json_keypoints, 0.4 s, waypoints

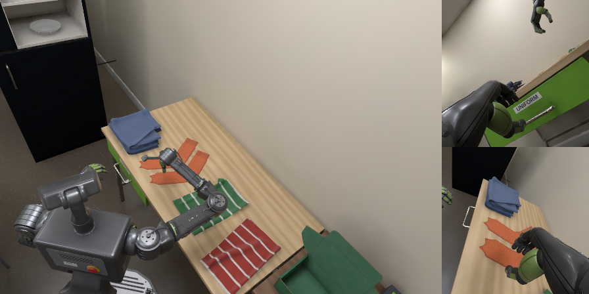R 503 -148 1009, 0 0 -100, 96 29 0, 37, tips 15 21 124, 21 73 125, 4 72 125, -12 73 121, -28 75 109. L 537 217 780, 60 -55 -58, -42 39 -82, 41, tips 15 -19 124, 21 -75 125, 4 -75 125, -13 -76 121, -28 -77 109. Base. Camera -447 -412 2217, 70 0 -72, 14 -98 14
{"right": {"points": [503.8, -147.1, 1129.4, 476.3, -155.9, 1009.5, 530.5, -139.2, 1009.2], "thumb": [15.1, 20.8, 124.2], "index": [20.8, 72.7, 125.2], "middle": [3.9, 72.5, 125.4], "ring": [-12.2, 73.2, 121.3], "little": [-27.6, 74.8, 109.0]}, "left": {"points": [464.7, 283.1, 849.0, 524.1, 228.8, 754.9, 550.0, 205.0, 804.9], "thumb": [14.9, -19.0, 124.2], "index": [20.9, -74.9, 125.3], "middle": [4.2, -75.4, 125.1], "ring": [-12.7, -75.7, 121.4], "little": [-27.9, -77.2, 109.1]}, "base": [0.0, 0.0, 0.000]}

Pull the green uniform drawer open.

{"right": {"points": [504.0, -147.1, 1129.3, 476.5, -155.9, 1009.4, 530.6, -139.2, 1009.2], "thumb": [15.2, 20.4, 124.5], "index": [20.8, 73.5, 125.3], "middle": [3.7, 72.2, 125.0], "little": [-27.3, 74.4, 108.8]}, "left": {"points": [489.2, 261.2, 824.2, 553.4, 201.1, 740.5, 568.9, 186.4, 771.2], "thumb": [15.4, -30.9, 122.3], "index": [20.9, -67.6, 124.3], "middle": [4.2, -70.6, 124.8], "ring": [-12.7, -71.8, 121.4], "little": [-27.9, -74.2, 109.1]}, "base": [0.0, -0.1, 0.000]}
